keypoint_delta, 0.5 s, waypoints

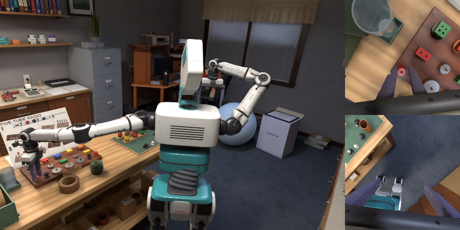R 269 478 1415, 0 100 0, 100 0 -5, 128. L -707 828 1049, 0 100 0, -5 0 100, 33. Base. Camera 884, 2 37 93, 100 -5 0

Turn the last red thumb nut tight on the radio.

R500500500 L501500498476499489522499512 B500500500
